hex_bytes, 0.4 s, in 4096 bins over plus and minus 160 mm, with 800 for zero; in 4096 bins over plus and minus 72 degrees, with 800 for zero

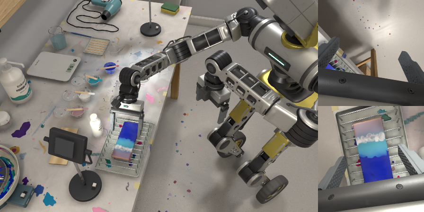R -130 937 653, -11 87 -49, -97 0 22, 94. L 170 810 655, 0 100 0, 52 0 -85, 110. Camera 1029, 0 77 64, 100 1 0

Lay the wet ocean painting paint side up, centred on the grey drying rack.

8BF801611800800800247800800800800800800000
